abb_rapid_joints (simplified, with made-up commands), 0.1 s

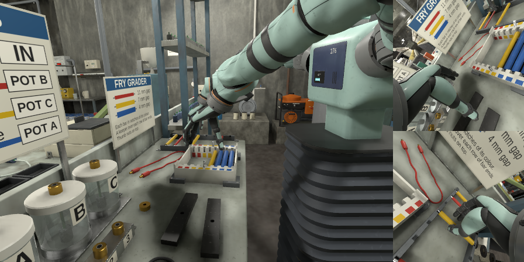R joints 80 62 -94 102 76 -67 100, 514 -229 985, -15 3 -99, 97 -17 -15, 20, tips 13 23 105, 18 56 106, 3 55 105. L joints 90 72 -100 117 -131 43 -138, 472 185 1045, 0 0 -100, -88 48 0, 81, tips 13 10 103, 18 -89 104, 3 -90 105. Torso joints 349. Base. Camera 460 731 1229, 6 -96 -26, -100 -5 -4
T_ROB_R: MoveAbsJ [80.4,62.1,-93.8,102.2,76.1,-66.9,99.6], v10, fine, tool0;
T_ROB_R: g_MoveTo 20.2;
T_ROB_R: Set_thumb [12.8,22.8,104.5];
T_ROB_R: Set_index [18.0,55.7,105.8];
T_ROB_R: Set_middle [3.2,55.4,105.4];
T_ROB_L: MoveAbsJ [89.7,72.3,-99.8,117.2,-131.3,42.6,-137.8], v10, fine, tool0;
T_ROB_L: g_MoveTo 80.6;
T_ROB_L: Set_thumb [12.7,10.3,103.3];
T_ROB_L: Set_index [17.8,-89.0,104.3];
T_ROB_L: Set_middle [3.4,-89.5,105.3];
Set_torso [348.7];
Set_base [0.0,0.0,0.0];

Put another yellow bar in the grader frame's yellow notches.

T_ROB_R: MoveAbsJ [75.9,66.4,-93.5,101.9,65.1,-60.4,98.4], v300, fine, tool0;
T_ROB_R: g_MoveTo 20.6;
T_ROB_R: Set_thumb [13.0,22.0,104.6];
T_ROB_R: Set_middle [3.2,54.7,105.4];
T_ROB_L: MoveAbsJ [89.5,72.1,-99.8,116.9,-131.3,42.4,-137.8], v20, fine, tool0;
Set_base [0.0,-0.1,0.0];
